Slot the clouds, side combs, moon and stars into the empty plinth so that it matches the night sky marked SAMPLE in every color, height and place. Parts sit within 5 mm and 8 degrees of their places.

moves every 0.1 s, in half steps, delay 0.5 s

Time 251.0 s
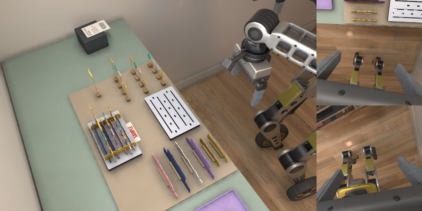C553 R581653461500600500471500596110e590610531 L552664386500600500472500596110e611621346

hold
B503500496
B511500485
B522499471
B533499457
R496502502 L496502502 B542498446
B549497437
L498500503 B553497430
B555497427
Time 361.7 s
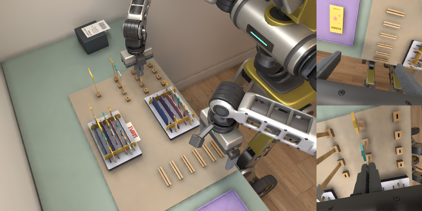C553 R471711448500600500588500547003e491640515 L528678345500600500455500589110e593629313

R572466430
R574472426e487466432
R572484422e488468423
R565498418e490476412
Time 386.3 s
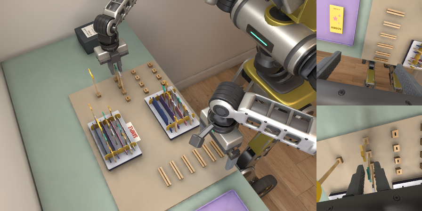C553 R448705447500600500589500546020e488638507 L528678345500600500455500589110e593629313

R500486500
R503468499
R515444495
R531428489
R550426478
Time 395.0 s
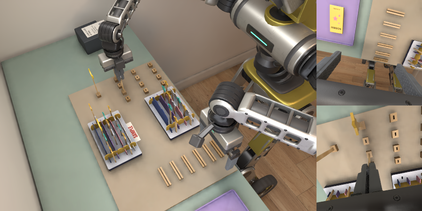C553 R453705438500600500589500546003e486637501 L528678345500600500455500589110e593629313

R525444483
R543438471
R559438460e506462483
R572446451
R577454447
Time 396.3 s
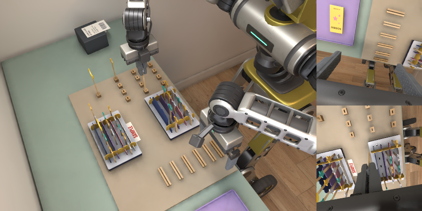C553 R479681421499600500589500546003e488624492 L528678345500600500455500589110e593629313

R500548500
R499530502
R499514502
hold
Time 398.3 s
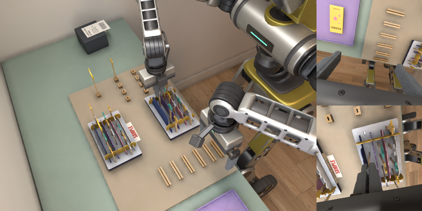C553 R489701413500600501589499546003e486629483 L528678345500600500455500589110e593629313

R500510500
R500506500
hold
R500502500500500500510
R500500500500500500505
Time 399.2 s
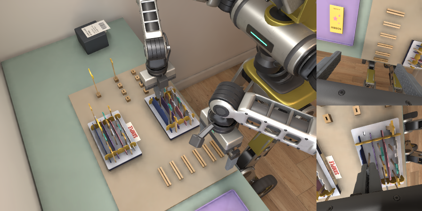C553 R490703413500600500589500546003e485630483 L528678345500600500455500589110e593629313

R500464500e508478503
R499462502
R495460504500500500514
R478458519
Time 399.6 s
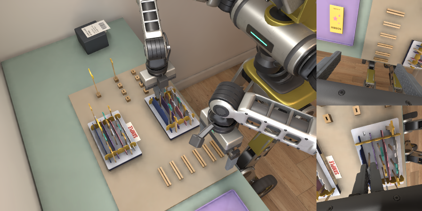C553 R490702413500600500589500546006e485630483 L528678345500600500455500589110e593629313

R458458539
R438470560
R426486571
R418498576e508514558
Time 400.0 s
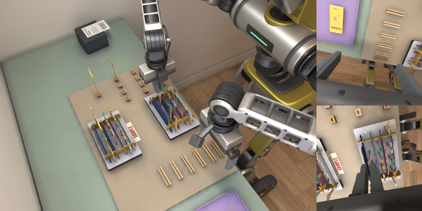C553 R490694413500600500589500546006e487626484 L528678345500600500455500589110e593629313

R417502577
R417500577
R417500577
R418504576
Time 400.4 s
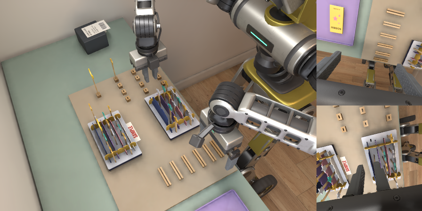C553 R481686421500600500589500546020e488625493 L528678345500600500455500589110e593629313

R422510573
R437522561e501512513
R455534544
R474534521
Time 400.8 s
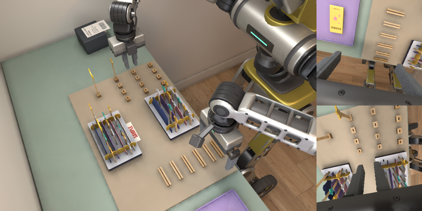C553 R463686438500600500589500546020e490629505 L528678345500600500455500589110e593629313

R490528508
R498514499
R501506498
hold
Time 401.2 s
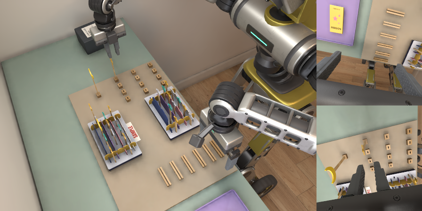C553 R447688453501600500589500546020e491633511 L528678345500600500455500589110e593629313

hold
R500510500
R499524502
R499538502
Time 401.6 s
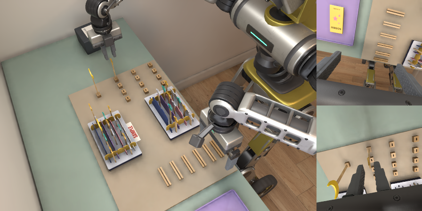C553 R444694456500600500589500546020e490635511 L528678345500600500455500589110e593629313

R499546502
R499540502
R500526500
R500512500
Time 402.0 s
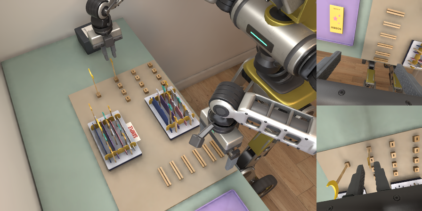C553 R444695456500600500589500546020e490636511 L528678345500600500455500589110e593629313

R500506500
hold
hold
R500500500500500500480
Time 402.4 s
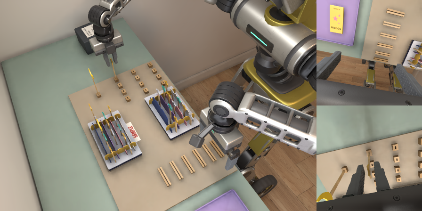C553 R444703456500600500589500546020e490639511 L528678345500600500455500589110e593629313

hold
hold
hold
R500498500
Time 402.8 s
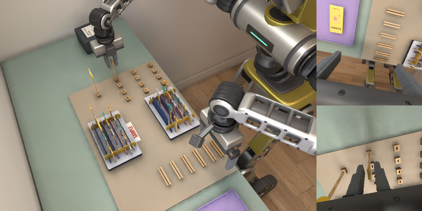C553 R444705456500600500589500546020e489639511 L528678345500600500455500589110e593629313

R500484500
R503470499
R515460488
R532456476
R557462456e503476495
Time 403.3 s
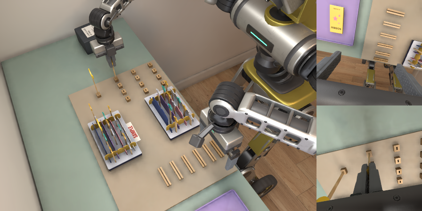C553 R444705456500600500589500546003e489639511 L528678345500600500455500589110e593629313

R576472442e502474489
R586482434e497478479
R588490433e494482472
R588498433e493480467
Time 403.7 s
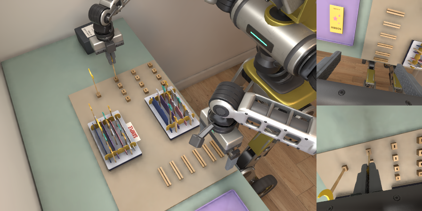C553 R445700455500600500589500546003e490638511 L528678345500600500455500589110e593629313

R586500437e492482461
R574500445
R556504458
R533512474
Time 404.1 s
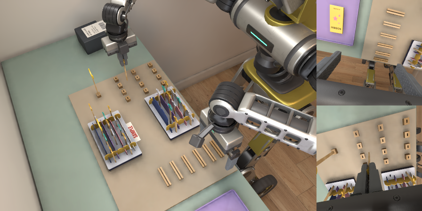C553 R460693444499600500589500546003e490633509 L528678345500600500455500589110e593629313

R518520488
R508524495
R501526498
R500516500
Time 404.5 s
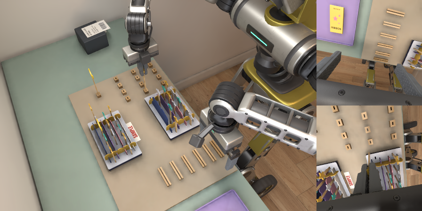C553 R478693431499600500589500546003e489629501 L528678345500600500455500589110e593629313

hold
R500500500
hold
hold
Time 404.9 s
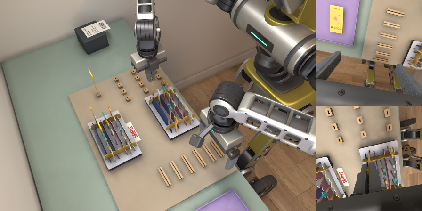C553 R483697427500600500589500546003e488630498 L528678345500600500455500589110e593629313

R500504500
R500508500
R500508500
R500506500
R505504503
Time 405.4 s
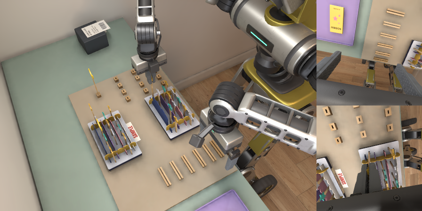C553 R483699427500600500589500546003e487630498 L528678345500600500455500589110e593629313

R507504504
R498504499
R489502495
R493502496
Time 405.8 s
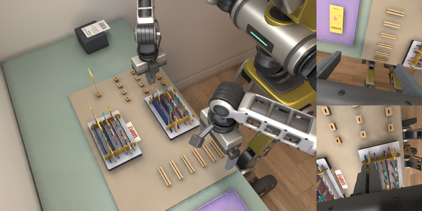C553 R483700427500600500589500546003e487631498 L528678345500600500455500589110e593629313

R502502501
hold
hold
hold
